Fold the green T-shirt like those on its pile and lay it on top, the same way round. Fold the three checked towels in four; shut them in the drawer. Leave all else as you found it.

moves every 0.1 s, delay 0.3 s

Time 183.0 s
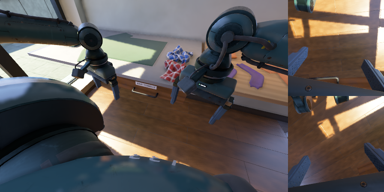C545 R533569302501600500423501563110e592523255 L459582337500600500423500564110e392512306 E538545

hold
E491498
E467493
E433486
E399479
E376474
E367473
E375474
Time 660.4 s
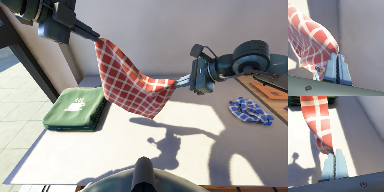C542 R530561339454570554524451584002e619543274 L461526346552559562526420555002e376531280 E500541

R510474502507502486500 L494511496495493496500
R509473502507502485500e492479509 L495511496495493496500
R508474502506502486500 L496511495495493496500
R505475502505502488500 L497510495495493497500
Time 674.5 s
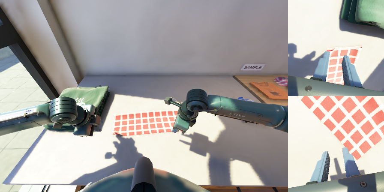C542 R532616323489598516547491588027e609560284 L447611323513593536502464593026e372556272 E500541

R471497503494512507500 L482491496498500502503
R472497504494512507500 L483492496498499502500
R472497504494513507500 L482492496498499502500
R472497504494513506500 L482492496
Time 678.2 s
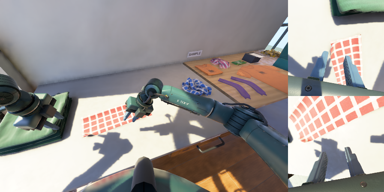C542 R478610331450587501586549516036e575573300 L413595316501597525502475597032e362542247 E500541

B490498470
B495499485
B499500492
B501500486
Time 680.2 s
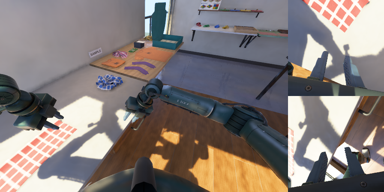C542 R478610331450587501586549516036e575573300 L413595316501597525502475597032e362542247 E500541

B502505480
B504509463
B506512448
B507514437
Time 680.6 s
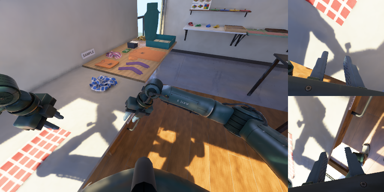C542 R478610331450587501586549516036e575573300 L413594316501597525502475597032e362542247 E500541

B508516430
B508516427
B508516430
B507514436
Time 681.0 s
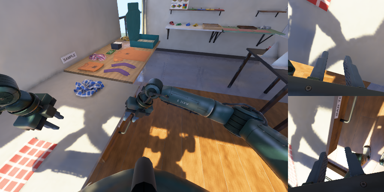C542 R478610331450587501586549516036e573573302 L413595316501597525502475597032e362542243 E500541

B505512446
B504509459
B502506475
hold
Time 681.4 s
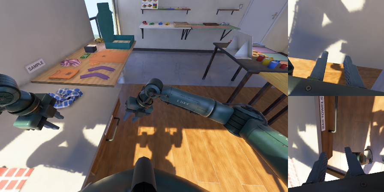C542 R478610331450587501586549516036e575573300 L413595316501597525502475597032e362542246 E500541

hold
hold
hold
hold
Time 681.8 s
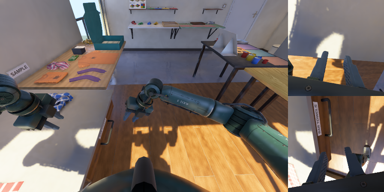C542 R478610331450587501586549516036e575573300 L413595316501597525502475597032e362542247 E500541

R498507501501502502500
R496515503501504505500
R493525504502506508500
R489531506502507511500
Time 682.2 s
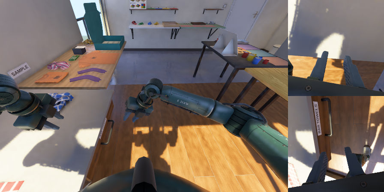C542 R478610331450587501586549516036e575573300 L413595316501597525502475597032e362542247 E500541

R486534506503508512500
R485533506503509512500
R484532505503509512500
R483531505503509511500
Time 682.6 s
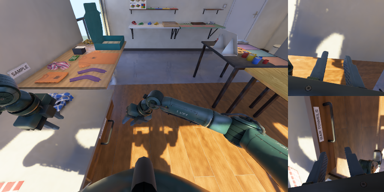C542 R474623334439578510579561509036e576584294 L413595316501597525502475597032e362542247 E500541

R482531505503508510500
R480531504503507510500
R479530504504507509500
R477529503503507508500
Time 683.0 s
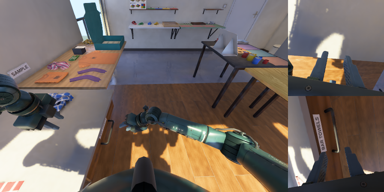C542 R467636336429567521569572502036e572594287 L413595316501597525502475597032e362542247 E500541

R477527503503506507500
R478523502503506506500
R483517501502505504500
R488511501501503503500
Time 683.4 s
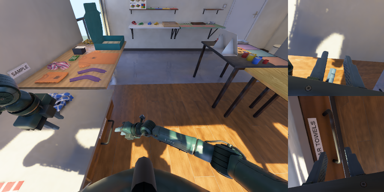C542 R458649338424557531560580500036e562602281 L413595316501597525502475597032e362542247 E500541

R494506502
hold
hold
hold
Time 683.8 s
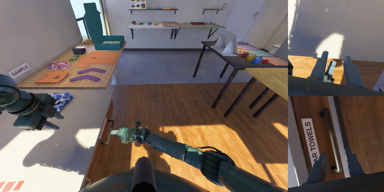C542 R452654338423553535556583499036e556604278 L413595316501597525502475597032e362542247 E500541

R497502501
R493504502
R488506503
R485508503501500500500e483495506
R484509503e481493508
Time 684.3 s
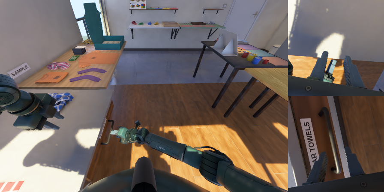C542 R451655338423553535556583498036e555604278 L413595316501597525502475597032e362542247 E500541

R485509503e479492507
R486508503
R488508503
R491506503
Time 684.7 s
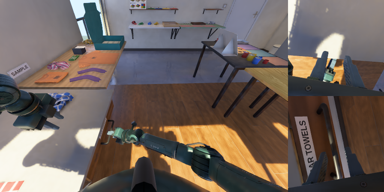C542 R445658340423553536556583499036e548602281 L413594316501597525502475597032e362542247 E500541

R494504503
hold
hold
R500500500
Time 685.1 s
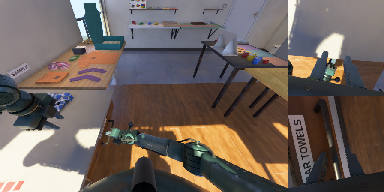C542 R441661341423553536556583499036e540599284 L413595316501597525502475597032e362542247 E500541

hold
R500500500500500500464
hold
hold
hold
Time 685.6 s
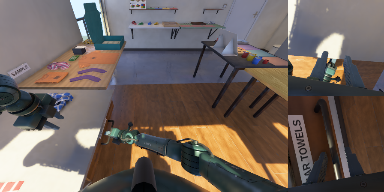C542 R440661341423553536556583499035e539598284 L413595316501597525502475597032e362542247 E500541

hold
hold
hold
hold
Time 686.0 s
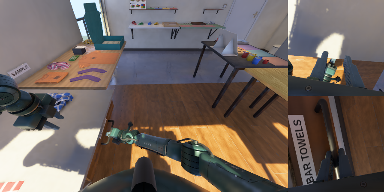C542 R440661341423552536556583499012e539598284 L413595316501597525502475597032e362542247 E500541

R503501500
R508501500
R515501500
R522501499
R526501499
R527501499
R526500499
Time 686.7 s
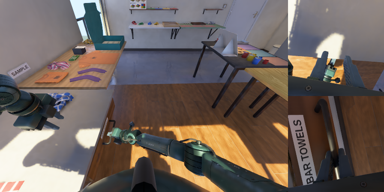C542 R445661341423552536556583499012e544599284 L413595316501597525502475597032e362542247 E500541

R525500499
R525500499
R525500499
R525500499
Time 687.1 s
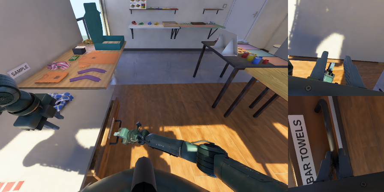C542 R455661341423553536556583499012e555601282 L413595316501597525502475597032e362542246 E500541

R525500499
R524500499
R524500499
R525500499
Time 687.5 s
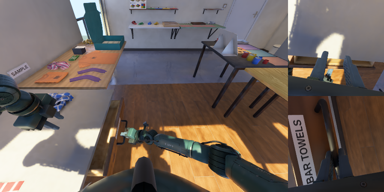C542 R464661341423552536556583499012e563600282 L413595316501597525502475597032e362542246 E500541

R525500499
R525500499
R525500499
R526500499
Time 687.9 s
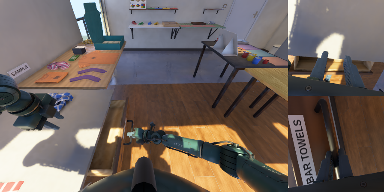C542 R474661340423552536556583499012e571599281 L413595316501597525502475597032e362542246 E500541

R526500499
R524500499
R521500499
R518500499
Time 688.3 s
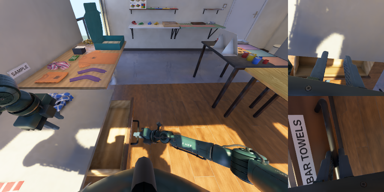C542 R484661340422552536556583499012e579599277 L413595316501597525502475597032e362542246 E500541

R514500499
R509500499
hold
hold
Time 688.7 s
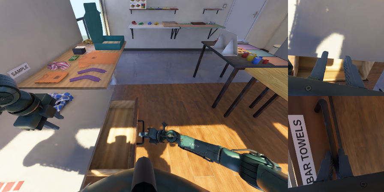C542 R492661340422552535555583499012e584599273 L413595316501597525502475597032e362542246 E500541

R502500499
hold
R503500499
R506500499
R508499499
R508499499
R507499499
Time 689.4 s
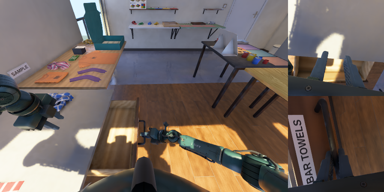C542 R494661340422552535555583499012e586599272 L413595316501597525502475597032e362542246 E500541

R507499499
R508499499
R508499499
R507499499
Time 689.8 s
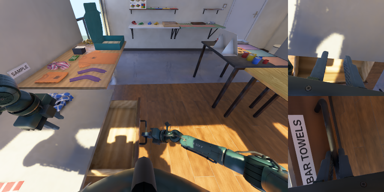C542 R496661340422552535556583499012e587599271 L413595316501597525502475597032e362542246 E500541

R507499499
R508499499
R508499499
R507499499
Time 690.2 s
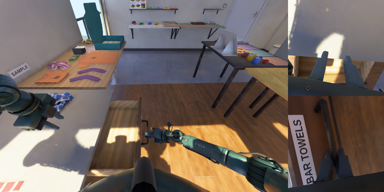C542 R498661340422552535555583499012e588599270 L413595316501597525502475597032e362542246 E500541

R507499499
R508499499
R508499499
R507499499
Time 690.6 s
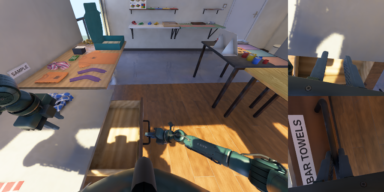C542 R501661340422552536555583499012e590599269 L413595316501597525502475597032e362542246 E500541

R507499499
R508499499
R508499499
R508499499
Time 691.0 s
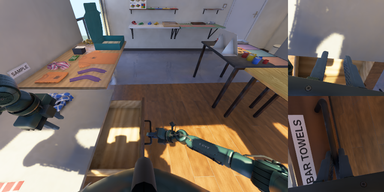C542 R504661340422552536555583499012e591599268 L413595316501597525502475597032e362542246 E500541

R507499499
R508499499
R508499499
R508499499
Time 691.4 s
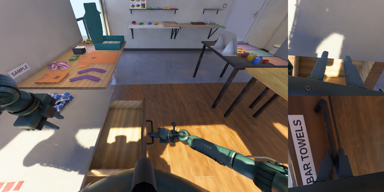C542 R506661340422552536555583499012e592599267 L413595316501597525502475597032e362542246 E500541

R507499499
R508499499
R508499499
R508499499
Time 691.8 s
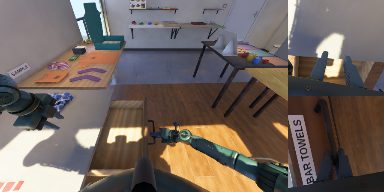C542 R508661340422552536555583499012e593599266 L413595316501597525502475597032e362542246 E500541

R507499499
R508499499
R508499499
R508499499
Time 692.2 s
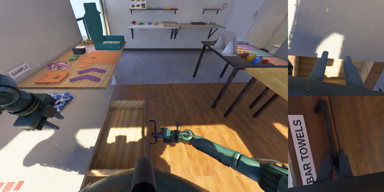C542 R511661340422552536555583499012e594599265 L413595316501597525502475597032e362542246 E500541

R507499499
R508499499
R508499499
R508499499
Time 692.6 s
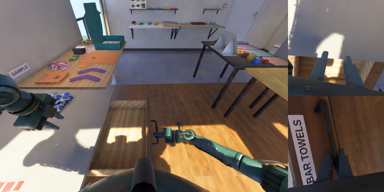C542 R513661339422552536555583499012e595598264 L413595316501597525502475597032e362542246 E500541

R507499499
R508499499
R508499499
R508499499
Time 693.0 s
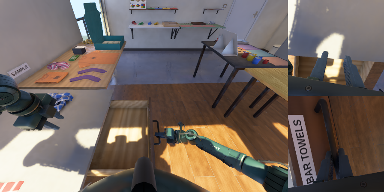C542 R516661339422552536555583499012e596598263 L413595316501597525502475597032e362542246 E500541

R508499499
R511499499
R513499499
R500499499
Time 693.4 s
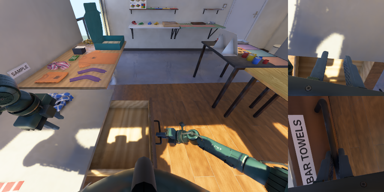C542 R518661339422552536555583499012e597598262 L413595316501597525502475597032e362542246 E500541

hold
hold
R501499499
hold
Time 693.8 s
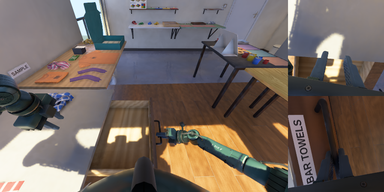C542 R517661340422552536555583499012e597598263 L413595316501597525502475597032e362542247 E500541

hold
R500500500
hold
hold
hold
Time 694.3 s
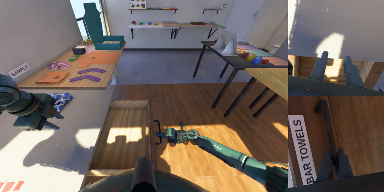C542 R517661340423552536555583499012e597598263 L413595316501597525502475597032e362542247 E500541

R500500500500500500524
hold
hold
hold
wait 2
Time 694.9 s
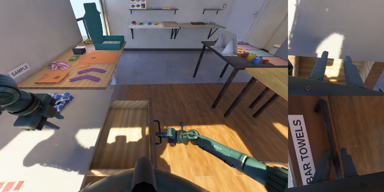C542 R517661340423552536555583499031e597598263 L413595316501597525502475597032e362542247 E500541

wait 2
R509494496 L501500502
R517489492500500499500 L503500504
R522483489 L507500507500501500500
R519480489500499498500 L510500510499504501500
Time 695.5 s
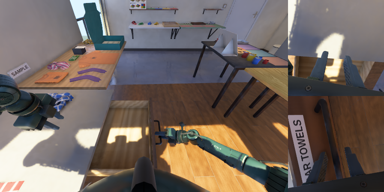C542 R519660339422552536555583499036e598597262 L413595317501597525502475597032e362543247 E500541

R513479491499498495500 L513501513497509501500
R507479494498498493500 L515502515496513501500
R503479495497498492500 L517503516496514502500
R503479495497497492500 L518504518496515502500
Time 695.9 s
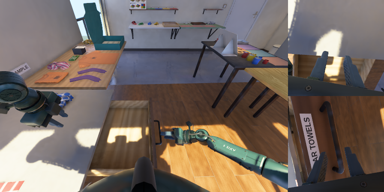C542 R526654335424554535558581499036e606592259 L416595320501597524507476597032e363544251 E500541

R503479496497497492500 L520504520495515502500
R502480496497498491500 L521505521495515502500
R502480496497498491500 L522505522496515502500
R502480497497498491500 L523506522496515502500
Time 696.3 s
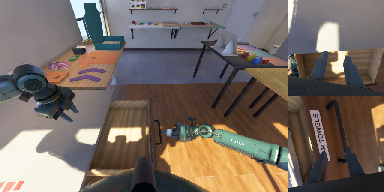C542 R528645333430564531567574498036e612581263 L423596327503598517527483595032e367547264 E500541

R502481498497498491500 L524506522496515502500
R502482498497497491497 L526506522496515502500
R502483497497497492500 L526506521496514502500
R502483498498498492500 L526506519496514502500
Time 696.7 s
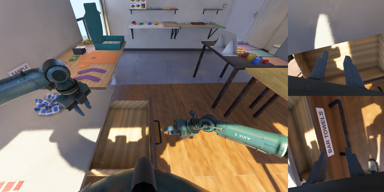C542 R529636332438574526577564497036e615574266 L433598336503599510548490587032e375551278 E500541

R501484498498498491500 L527506518496515501500e528500527
R501486498497497491500 L528506516496515501500e529500525
R499487498497497490500 L530506515496515500500e530501523
R497488499498498489500 L532507514497515499500e529501520
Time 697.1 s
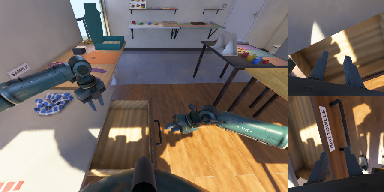C542 R530628330449583521585553498033e615569271 L446601345501600502568498574032e389553294 E500541

R492488499498498488500 L534507514498515498500
R488488499498497489500 L536507514498515498500
R485488499498497489500e480493526 L537508513497515498500
R483489499498498488500 L539509512497515498500
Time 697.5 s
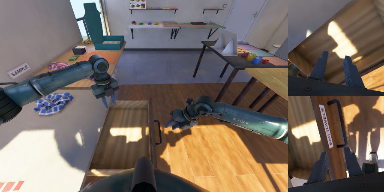C542 R529624330460590516591541499033e613567275 L457604350501600497581501559032e399553301 E500541

R479490499498498488500 L541509511497515498500
R476491499497497489500 L543509511498515499500
R475491499497497489500 L544509511498515499500
R474491499498497489500 L545509510498515498500
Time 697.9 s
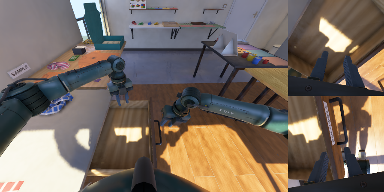C542 R523619329476596512597524502033e605565286 L473607355502600491592501540032e414554308 E500541

R475492499498498490500 L541509509498513498500
R478493500498498491500 L536508507498511498500
R483496500499499493500 L528506505499509499500
R488498499499499495500 L521504504500506499500
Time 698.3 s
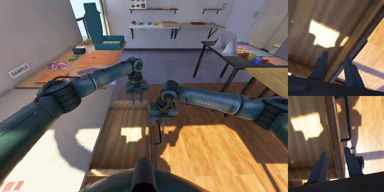C542 R512615329491599507599509505033e590563298 L492611359502599487598501519032e436555312 E500541

R494498500 L510502503500503500500
R497499500 L504501501
hold
hold
